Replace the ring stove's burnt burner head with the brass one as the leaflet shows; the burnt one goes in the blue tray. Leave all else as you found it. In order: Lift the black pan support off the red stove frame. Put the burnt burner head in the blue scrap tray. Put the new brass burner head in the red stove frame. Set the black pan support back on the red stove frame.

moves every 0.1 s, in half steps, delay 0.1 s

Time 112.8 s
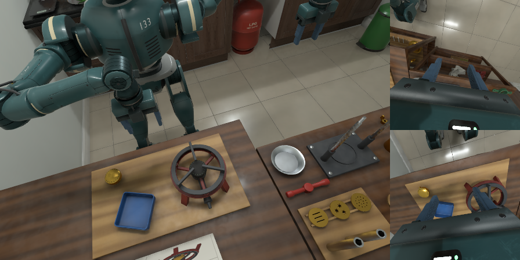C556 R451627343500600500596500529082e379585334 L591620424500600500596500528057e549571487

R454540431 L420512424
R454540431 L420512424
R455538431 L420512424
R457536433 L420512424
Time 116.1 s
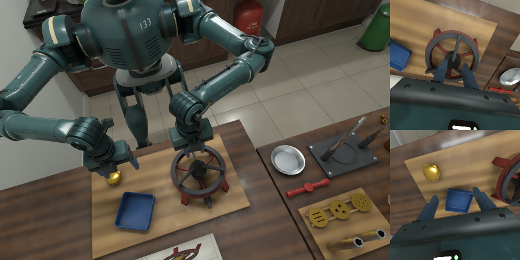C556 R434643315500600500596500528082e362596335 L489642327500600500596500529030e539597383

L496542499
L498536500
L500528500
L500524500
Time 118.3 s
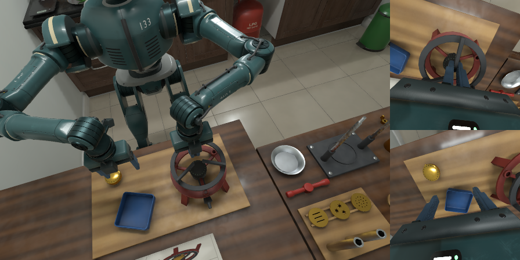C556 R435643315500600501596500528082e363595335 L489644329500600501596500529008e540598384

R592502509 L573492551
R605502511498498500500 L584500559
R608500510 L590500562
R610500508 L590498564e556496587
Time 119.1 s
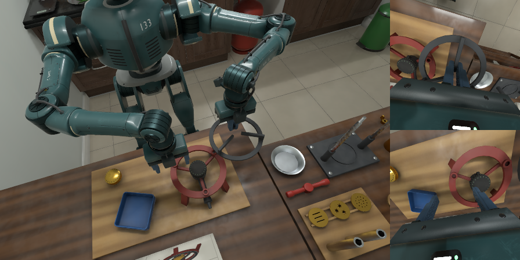C556 R476644320500600501596500529082e403595336 L523643351500600500596500529008e563598415

R562510505 L535498525
R536518501 L515498510
R516522498 L504496503
R506516499498500500500
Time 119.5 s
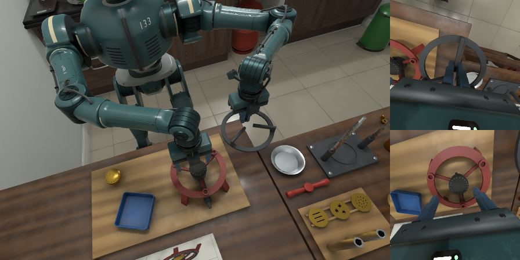C556 R490646321500600501596500529082e418594342 L532644358500600500596500529008e566598424

hold
hold
hold
R498500500
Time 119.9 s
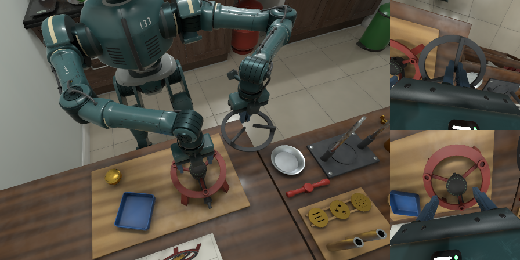C556 R491648321500600500596500529082e419595343 L532644357500600501596500529008e566598424

hold
R502508502
R505522507
R505534509
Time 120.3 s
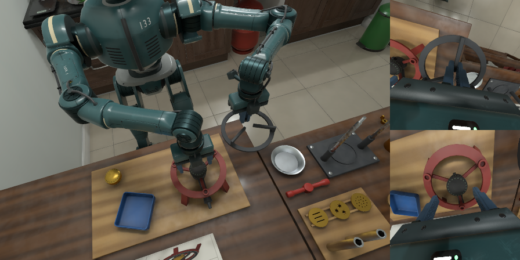C556 R491648321500600500596500529082e419596343 L531644357500600500596500529008e566598424

R503540507
R501538504
R500532502
R500522502
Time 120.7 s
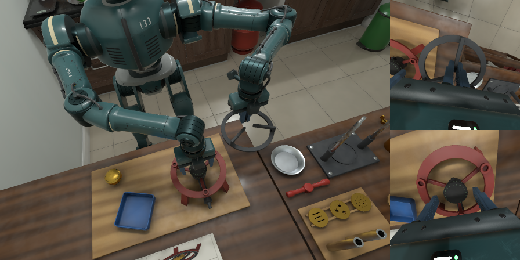C556 R492656322500600500596500529082e419600343 L531644357500600500596500529008e566598424

R500510500
R500502500
hold
R498500500500500500462
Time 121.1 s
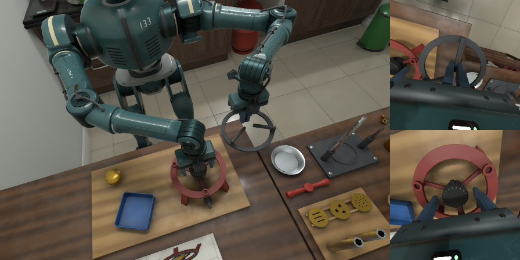C556 R492659322500600500596500529082e420601344 L531644357500600500596500529008e566598424

hold
hold
hold
hold
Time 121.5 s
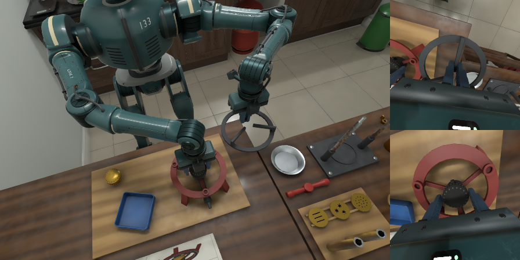C556 R492659322500600500596500529059e419601344 L531644357500600500596500529008e566598424

hold
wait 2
R500488500
R498474500
R498456498
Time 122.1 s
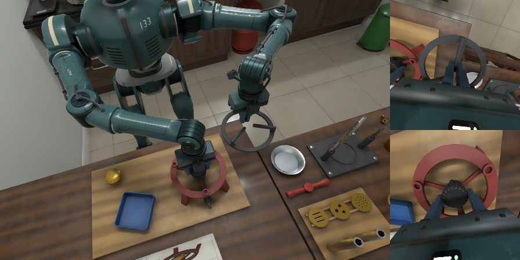C556 R492659322500600500596500529057e419601344 L532644357500600501596500529008e566598424

R492450497
R477458489
R459474478
R433490462
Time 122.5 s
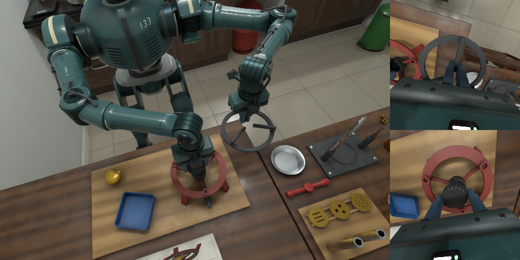C556 R489650321500600500596500529057e417596342 L532644357500600500596500529008e566598424

R414498453
R401500445
R399502445
R397502445
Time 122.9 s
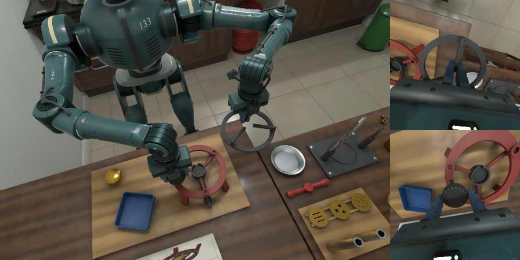C556 R473649311500600500596500529057e401596336 L531644357500600500596500529008e566598424

R399500445
R405500446
R412506451
R427524461
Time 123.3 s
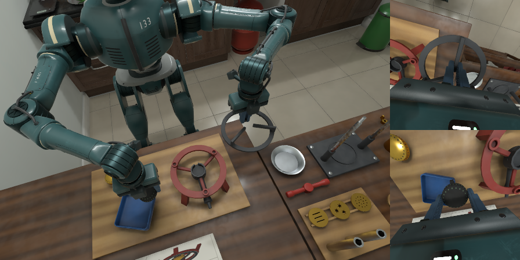C556 R452650299500600500596500529057e384596333 L531644357500600500596500529008e566598424

R444540472
R468542483
R487534492
R498518500
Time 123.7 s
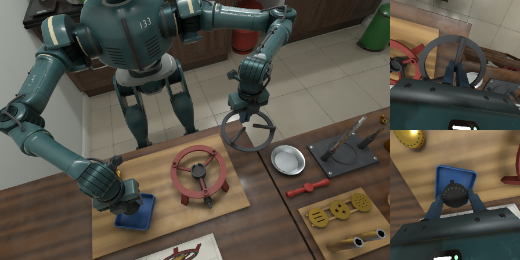C556 R440657293500600500596500529057e376600333 L531644357500600501596500529008e566598424

hold
hold
hold
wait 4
R498508498
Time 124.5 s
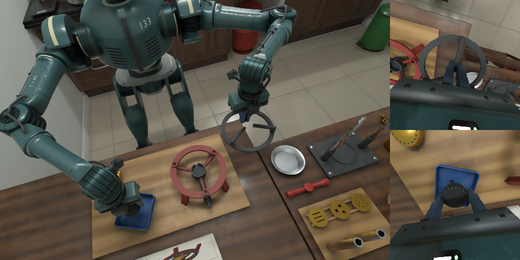C556 R440659292500600500596500529057e376601333 L531644357500600501596500529008e566598424

R499520494
R501534496
R500540500
R498536500
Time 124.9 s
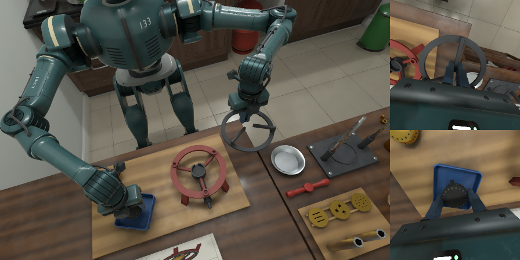C556 R440665292500600500596500529057e377603333 L531644357500600501596500529008e566598424

R498526500
R500516500
R500508500500500500511
hold
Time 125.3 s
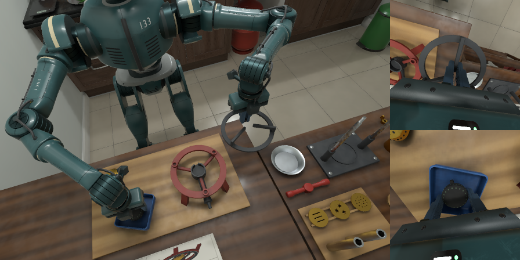C556 R440670291500600500596500529057e378606334 L531644357500600501596500529008e566598424

hold
hold
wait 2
R500484502
R500468502500500500514
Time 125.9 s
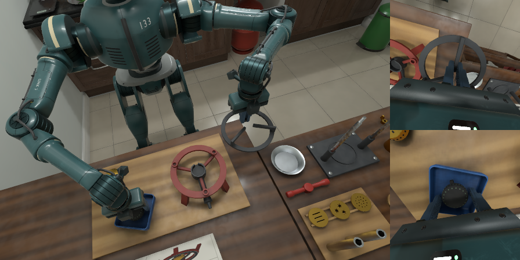C556 R440670291500600500596500529068e378606334 L531644357500600500596500529008e566598424

R495450505
R490444513
R476454527
R463474543
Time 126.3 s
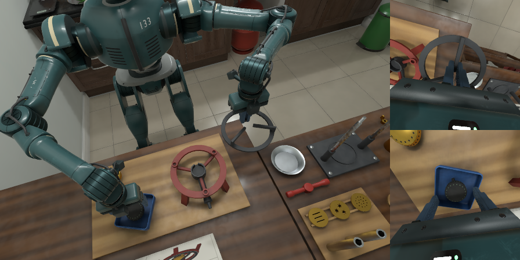C556 R439661293500600500596500529082e375602333 L531644357500600501596500529008e566598424

R451492558
R444502569
R439506574502500500500
R439506574
